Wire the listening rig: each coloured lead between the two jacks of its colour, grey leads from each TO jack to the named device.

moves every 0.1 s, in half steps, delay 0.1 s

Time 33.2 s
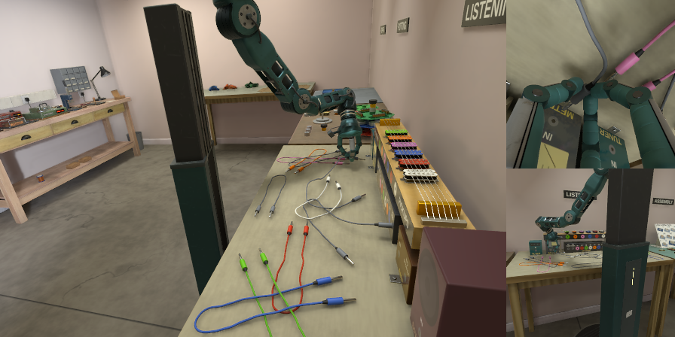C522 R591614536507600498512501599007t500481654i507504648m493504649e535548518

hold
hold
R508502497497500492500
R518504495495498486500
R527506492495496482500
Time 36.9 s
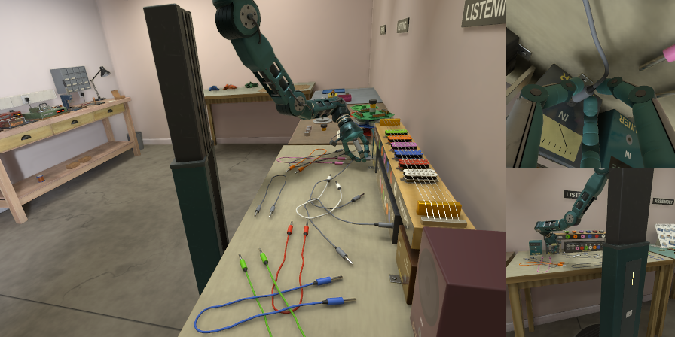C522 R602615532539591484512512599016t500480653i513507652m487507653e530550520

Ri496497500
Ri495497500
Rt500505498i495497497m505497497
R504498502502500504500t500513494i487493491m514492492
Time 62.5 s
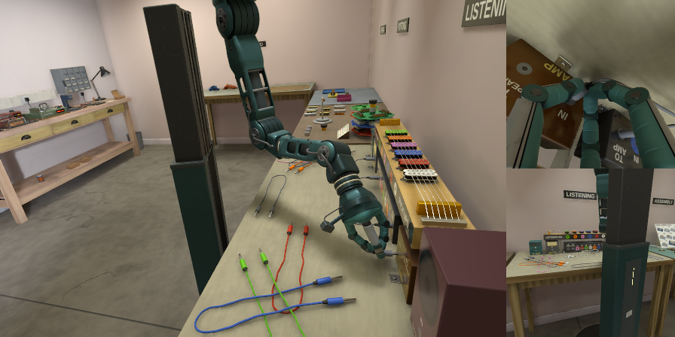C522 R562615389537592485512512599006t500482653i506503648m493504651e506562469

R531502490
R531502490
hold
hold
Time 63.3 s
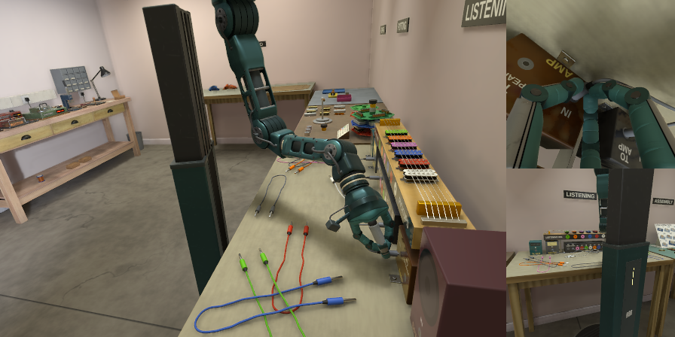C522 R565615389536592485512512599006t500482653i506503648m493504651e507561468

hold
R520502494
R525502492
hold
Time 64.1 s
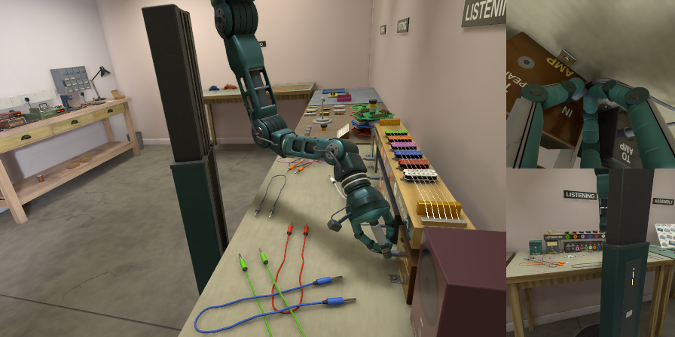C522 R565614389535592485512512599006t500482653i506504648m493504650e508561467

R525502492
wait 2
R519502492
R516502495
hold
R518506497
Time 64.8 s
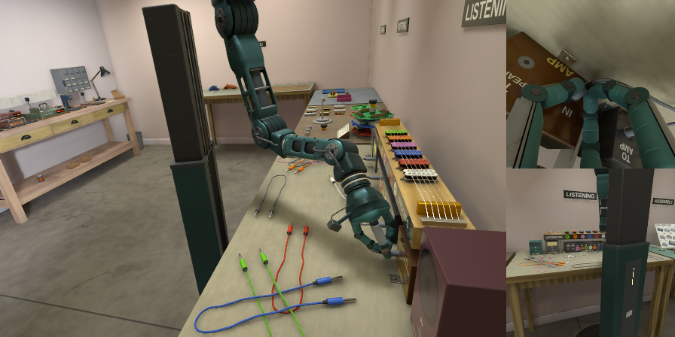C522 R565614389536592485512512599006t500482653i506504648m493504650e508561467

R518508495
R519510492
R521508490
R523506490
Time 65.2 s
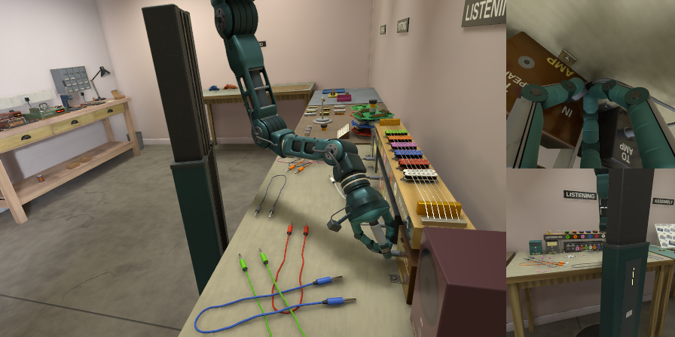C522 R565614389536592485512512599006t500482653i506504648m493504650e508561467

R525506490
R529506490
hold
R529506490
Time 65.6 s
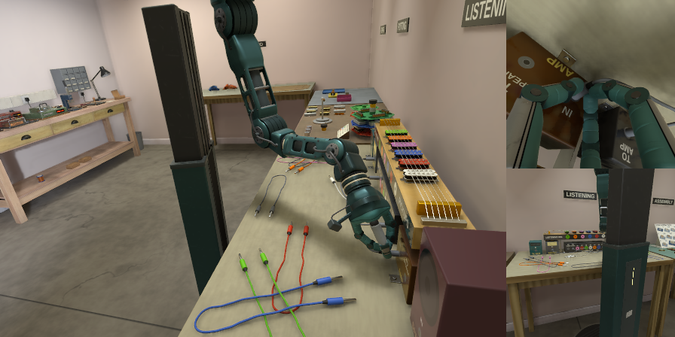C522 R565614389535592485512512599006t500482653i506504648m493504650e509561467

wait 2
R514502495500498498500t500523488i482490487m521488484
R502500498t500513494i494496496m509495493
R500500500t500501498i508504502m493504500
R500500500498500500500t500497500i513507504m488507502
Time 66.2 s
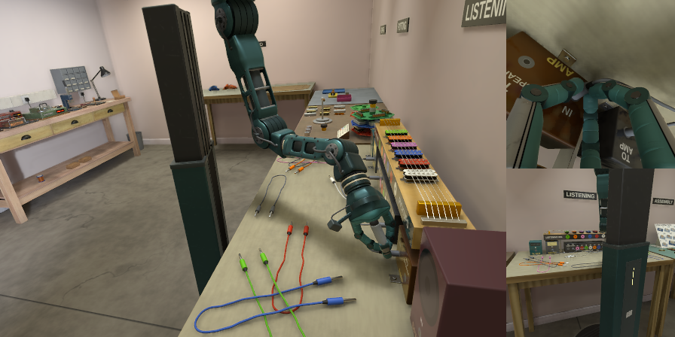C522 R565614389536592485511512599006t500481653i506504648m493504651e507561468

Rt500497500i515508505m486508503
R498502502500500500500t500497500i513508504m491505502
Rt500498500i510506503m497502501
Ri508505502m498501500
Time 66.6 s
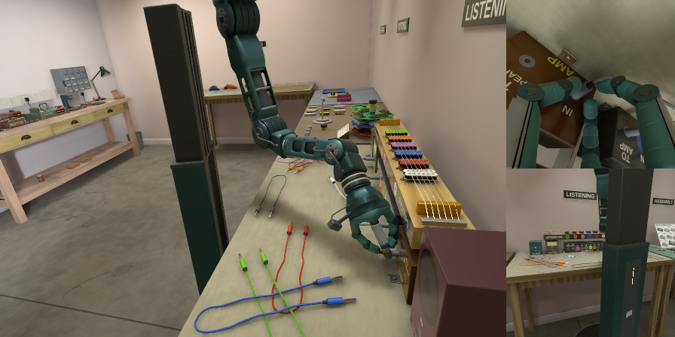C522 R565614389536592484511512599026t500478652i518510652m482511652e507561468

Rt500501500i507504502
R498502498500500498500t500501500
Rm499501501
R498504498500500496500
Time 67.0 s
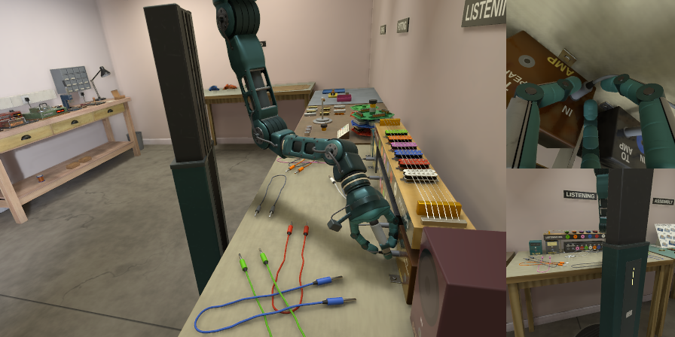C522 R565614389537592484511512599028t500478652i520512652m481511652e507561468

R498504498i505503502
R496506498500502498500
Ri504503502
hold
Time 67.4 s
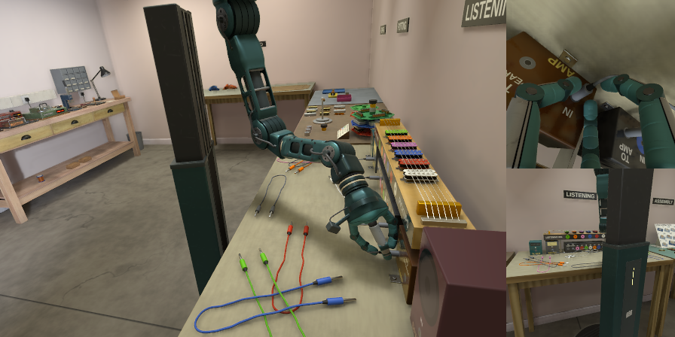C522 R565615388538591484512512599028t500478652i520511653m481511653e506561468

hold
hold
Rt500505500i497498501m505497500
R500502502i496498500
R500502500500500498500t500505500i495497500m505497500
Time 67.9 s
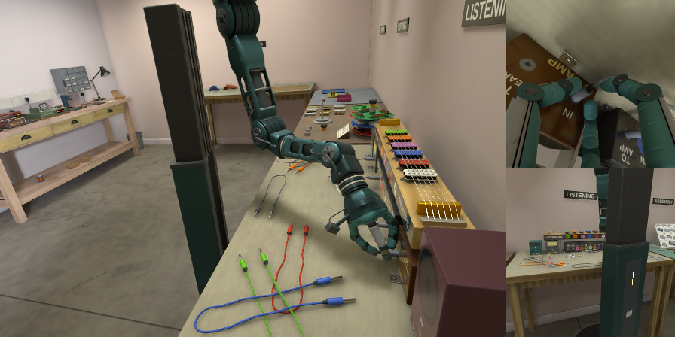C522 R565615388538591484512512599024t500481653i518510653m482510653e506561469

R502500500t500500499i495497500m505497500
Rt500500499i494497499m505497499
R502500500500500500500i494496499m506497499
Ri494496499m505497500
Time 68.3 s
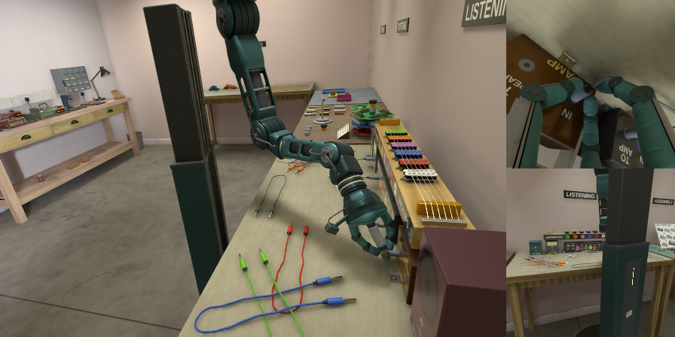C522 R565615388539591484512512598016t500480653i513508653m488507653e506562469

Rm501500500
Ri495497500
R502500498i498499499m503498499
R506500498500500502500t500510496i488493492m514492492
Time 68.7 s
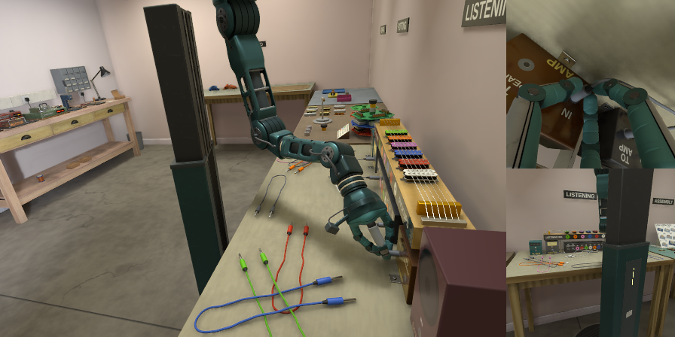C522 R565615389539591484512512598012t500480653i509505654m489506653e506562469

R508500499500498504500t500518491i478487483m524486484
R512500497500498504500t500524487i472484477m529483477
R518500495
R524498494i474485479
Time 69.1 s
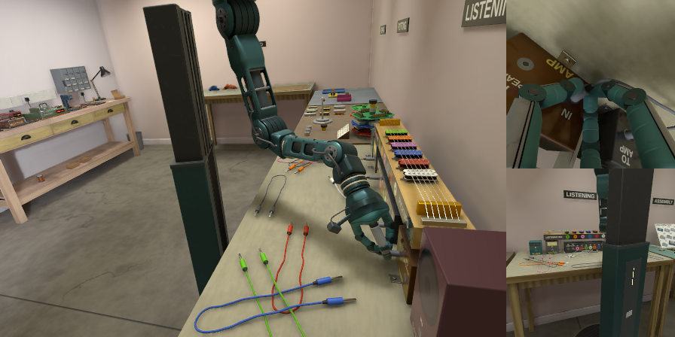C522 R565615388536592485512512599006t500481652i507504651m493504651e508561467

R527498492
hold
hold
R514500495i475485479m526485479
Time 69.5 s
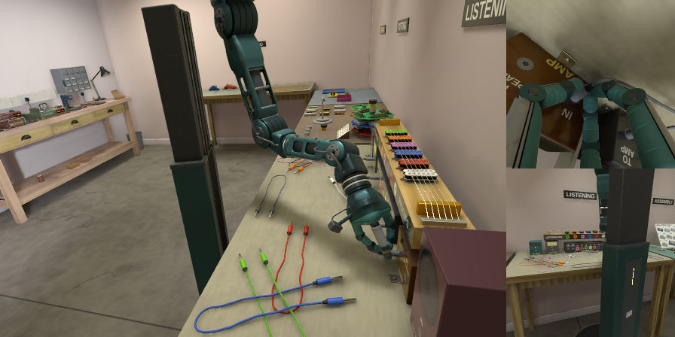C522 R565615388535592485512512599006t500481652i507504651m493504651e509561467

R502500500500498498500t500517491i483490486m518490486
R498498500500498500500t500506497i499499496m501499496
R494494500t500498500i511507501m489506501
R482478505t500497501i513508502m487507502
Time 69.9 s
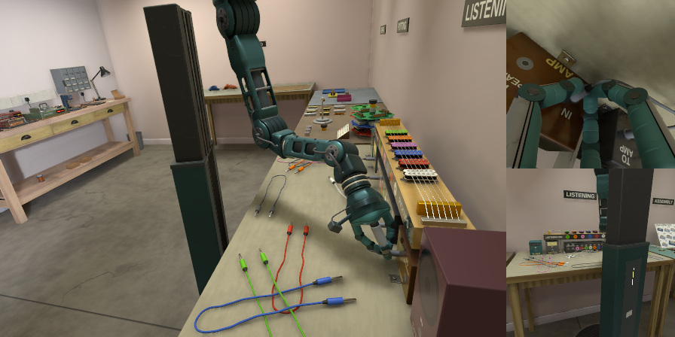C522 R565615389535592485511512599010t500480652i508505650m491505650e507561468

R469458514t500497501i514508503m486508503
R454442530498496502500i511506502m494504501
R454436550496488506500t500499500i505503501m499501500
R477454586495472512500i499500500
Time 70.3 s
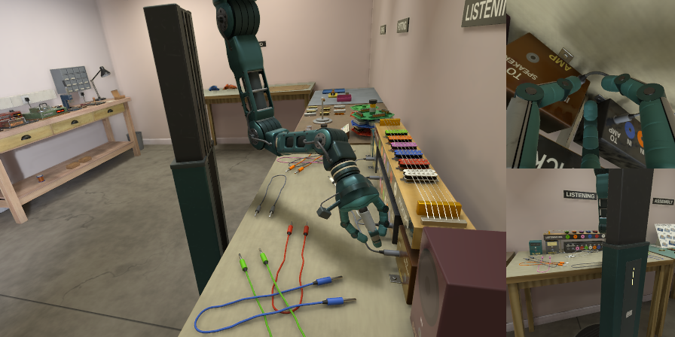C522 R557604394535593485507514599032t500477653i523513653m480512653e502563474

R505480622493456519500i497498500
R523498641494446521500
R525502644494444521500
R525502644496442520500
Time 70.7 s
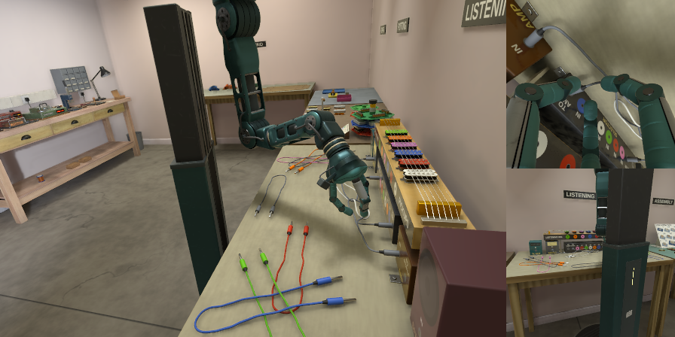C522 R560602421526596490472518594029t500477653i520511653m480511653e493565487

R523502645495442518500
R525504642497442518500
R525504642499442518500
R527504642503442516500
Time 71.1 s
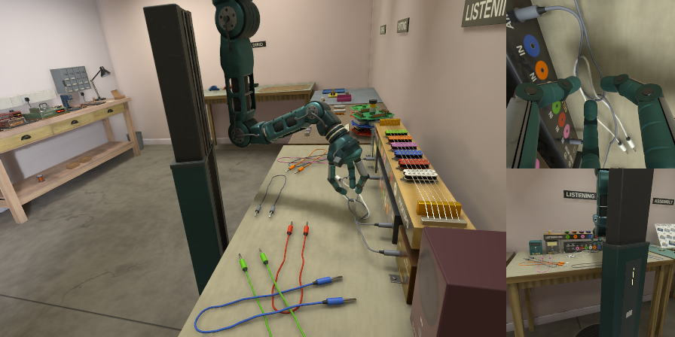C522 R564602450515599495435514575029t500477653i520511653m480511653e486565492

R525502636505444514500
R518502607505456512500
R514502573503470508500
R509502539502484504500
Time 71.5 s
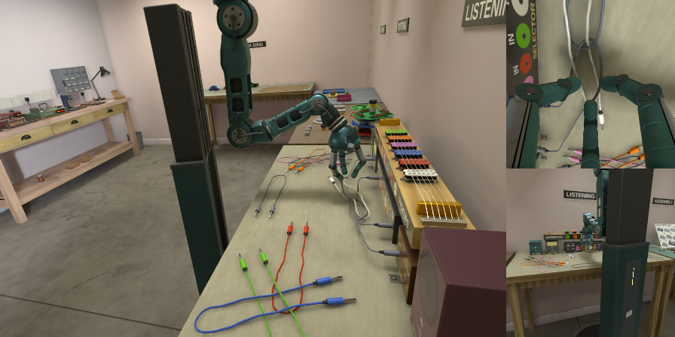C522 R568602472508600500414507551029t500477653i520511653m480511653e485565490

hold
hold
hold
B497500500
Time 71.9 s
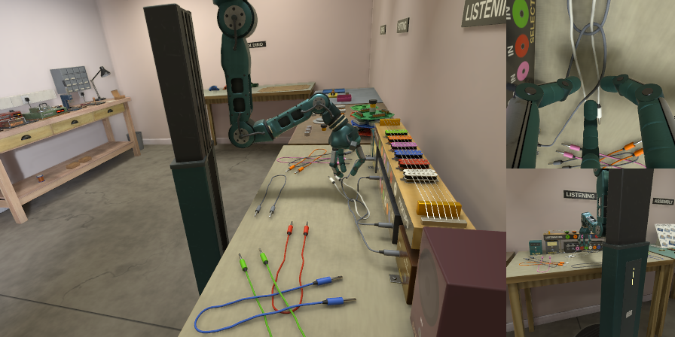C522 R568602474507600501413506549029t500477653i520511653m480511653e486565490

B489500498
B478500495
B465500492
B454500490
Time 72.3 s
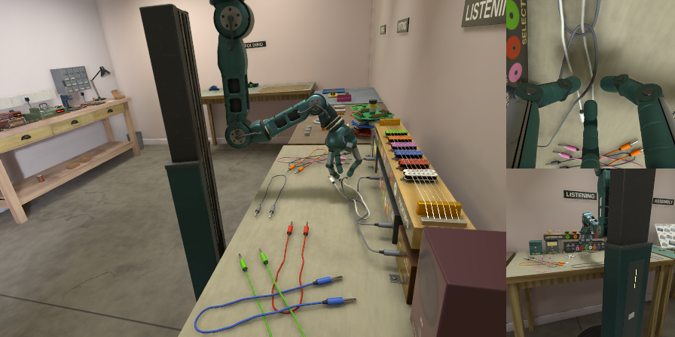C522 R561603473507600501413505550029t500477653i520511653m480511653e478565490

B445501489
B438501487
B433501487
B432501488
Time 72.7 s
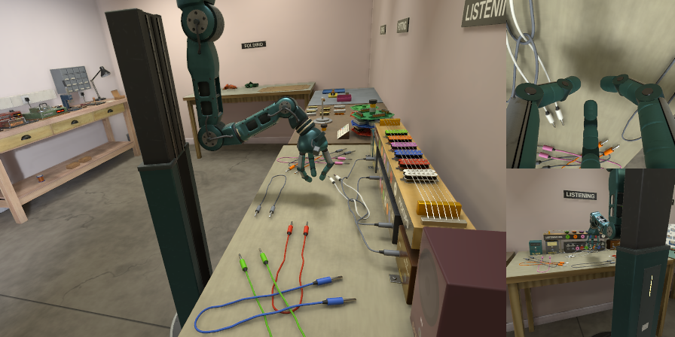C522 R535602471507600501415506553029t500477653i520511653m480511653e453565491

B432501487
B434501488
B438501489
B445501490
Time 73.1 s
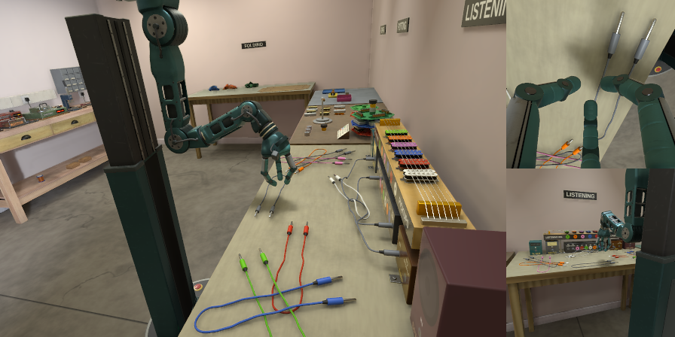C522 R509602469507600500417506556029t500477653i520511653m480511653e432565491

B454500491
B465500494
B477500495
B489500496
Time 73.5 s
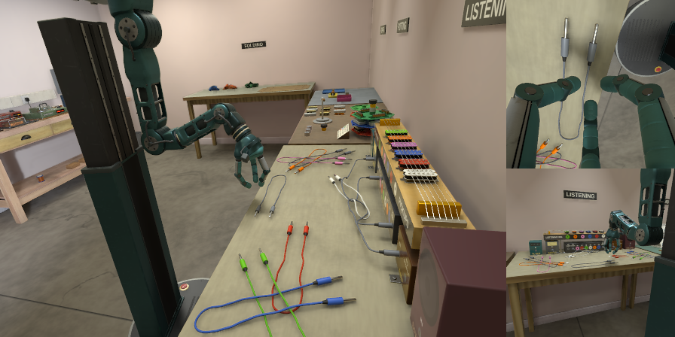C522 R490602469508600500418506558029t500477653i520511653m480511653e410565493

B502500494
B514500484
B526499469
B537499453
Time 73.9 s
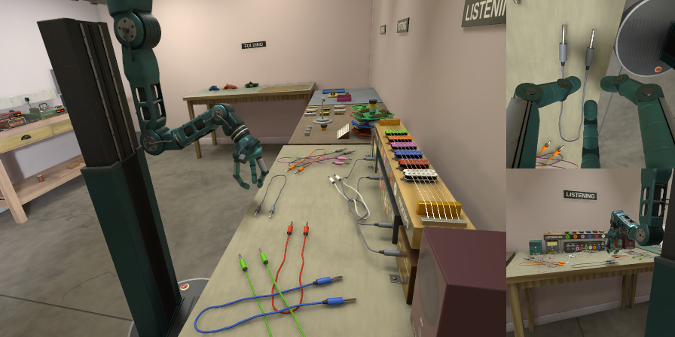C522 R493602464508600500421506561029t500477653i520511653m480511653e415565492

R505502497 B547498442
B555497433
R503502495 B560496426
B564495422
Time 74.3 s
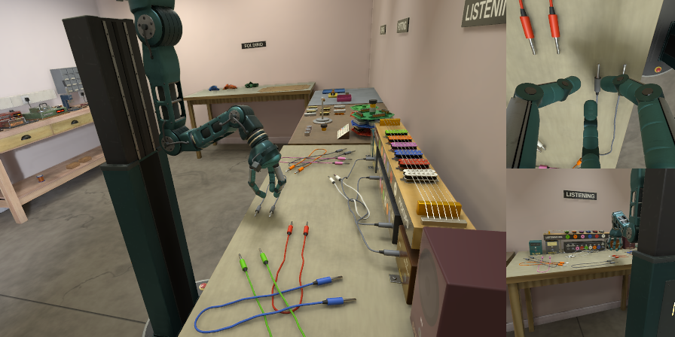C522 R507602442507600498433506574029t500477653i520511653m480511653e435565484

B565495421
B564495423
B559496429
B553496435
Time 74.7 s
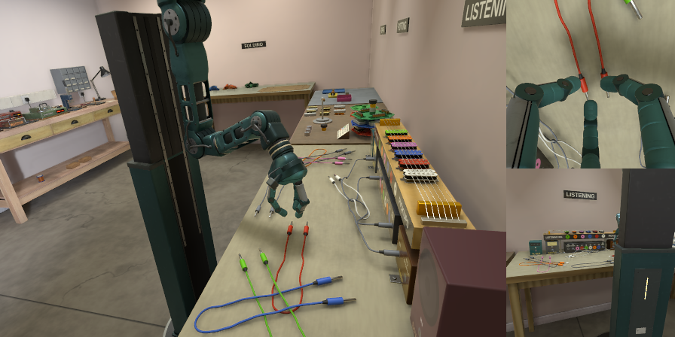C522 R519603413506600497452506587029t500477653i520511653m480511653e457565470

B546497445
B537498457
R497498503 B525499472
R498498504 B513499485
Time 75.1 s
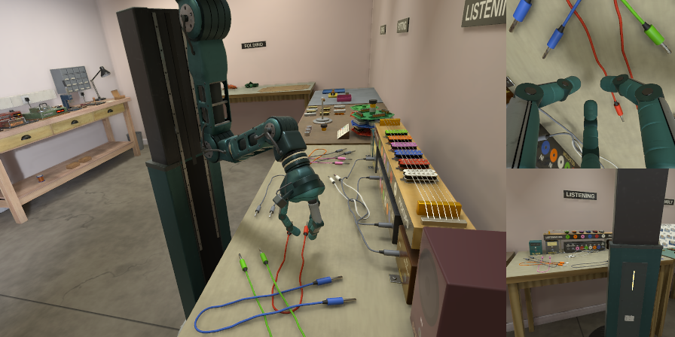C522 R523603394506600496464505593029t500477653i520511653m480511653e469565459

hold
R496496507499500499500
hold
R500500500
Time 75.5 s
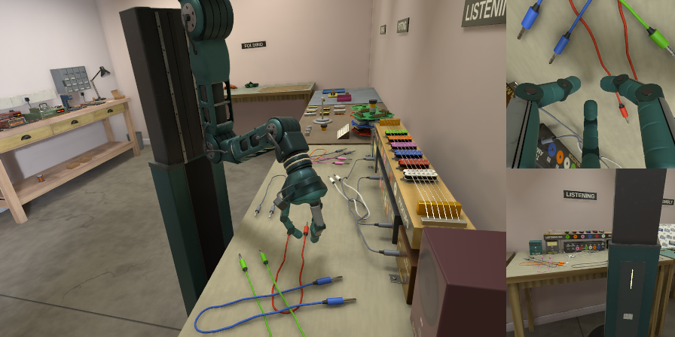C522 R522602394507600496464506593029t500477653i520511653m480511653e470565459

hold
hold
hold
hold
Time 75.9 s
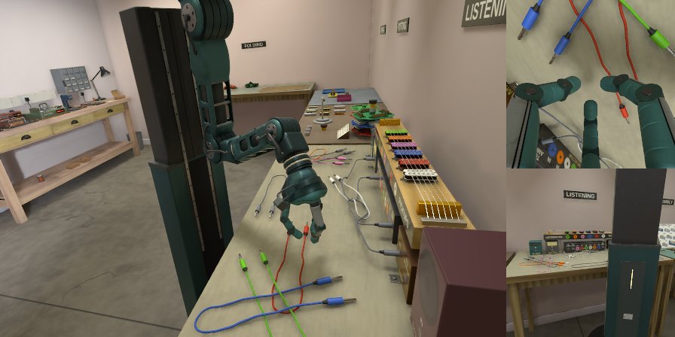C522 R523602393506600496464506593029t500477653i520511653m480511653e470565459

R499500499 B500500500
R502508484
R506520466
R508536442
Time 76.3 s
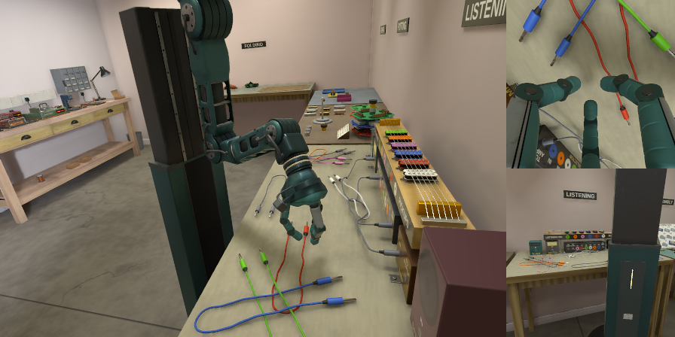C522 R523604390507600496464506593029t500477653i520511653m480511653e471565457

R508550428
R505566439
R503574463
R502562484
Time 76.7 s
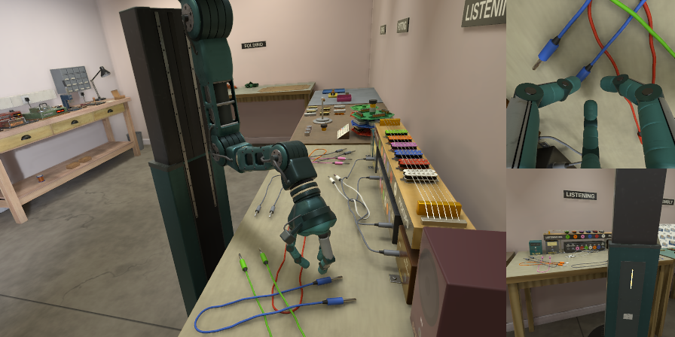C522 R524615379506600497464505593029t500477653i520511653m480511653e476565451

R501542496
R500520500
hold
hold
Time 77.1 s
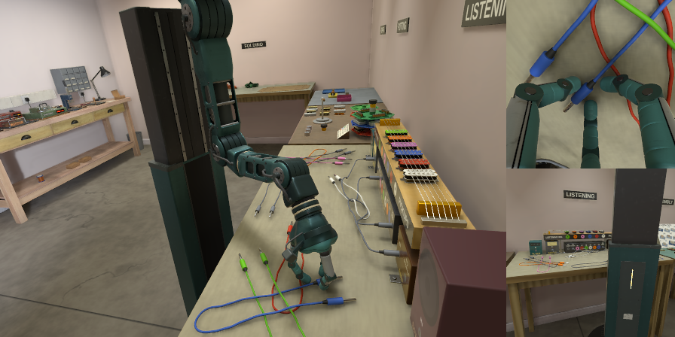C522 R524622378507600496464506593028t500477653i519511652m480511653e476565450

hold
R501504501t500503500i498499500m503498500
Rt500505500i496498500m505497500
R501506501t500505500
Rt500505500i497498501m505497500
R500506500t500505500i497498501m505497500
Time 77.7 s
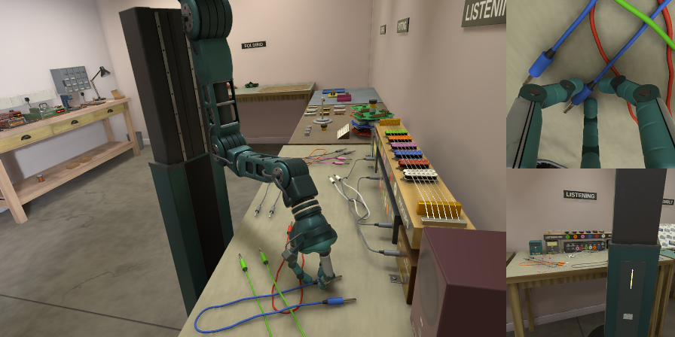C522 R524622378506600496464506593020t500481653i516509652m484509653e476565450

R500508500t500501500i497498501m501500500
Rt500502499i499500500m502499499
Rt500510496i490494495m512493494
Rt500518491i482490489m521488488
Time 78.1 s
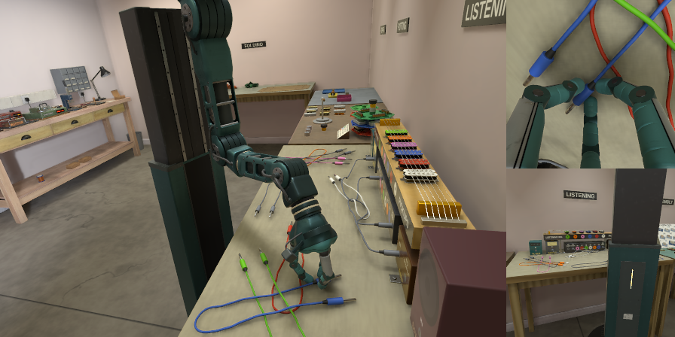C522 R524622378507600496464506593017t500483653i514508652m486508653e476565450

Rt500522488i477487485m525485483
hold
R499502501i482490487
R500484503i483490488
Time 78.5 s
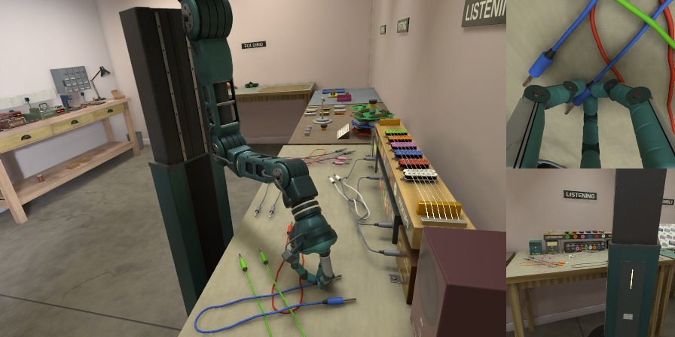C522 R524623378507600496465507593008t500484653i508505649m490506651e476565451

R504462504m520488486
R514438523500504500500
R525432546503512500500
R537450573503518500500
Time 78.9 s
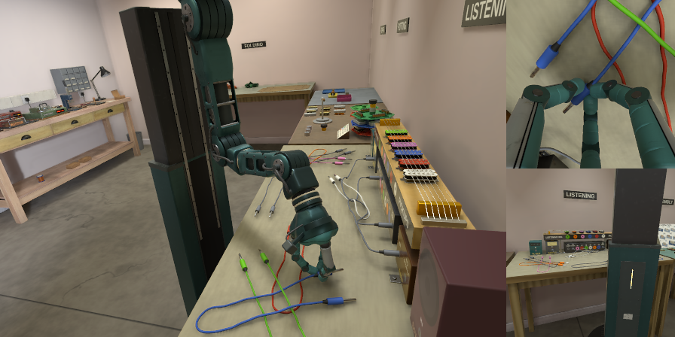C522 R526614381507600496466506594007t500483653i507504649m492505650e476565452

R548478590503524500500
R552494597503526500500
R555496597503526497500
R555494597503524497500
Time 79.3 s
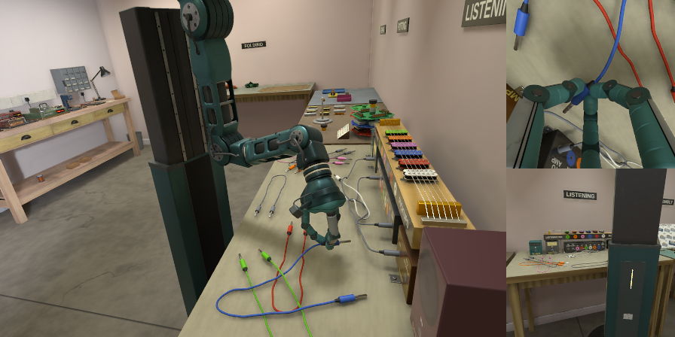C522 R536609399506600496482505598007t500483653i507504649m492505650e475565454

R554496598504524499500
R554496598506526497500
R557498596506526497500
R564506586504524499500
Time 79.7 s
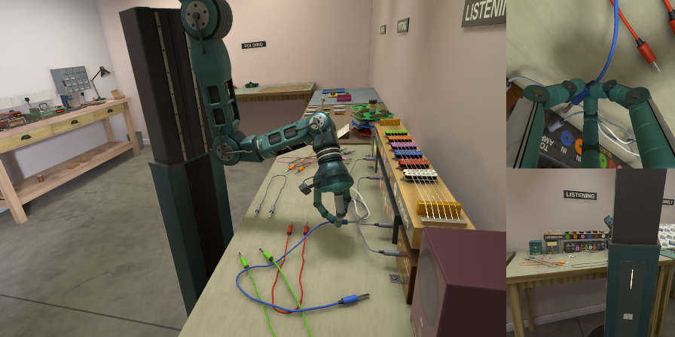C522 R547608419507600496500504600007t500483653i507504649m492505650e481565453

R570518569504520501500
R560526536
R545526509503504500500
R523518497
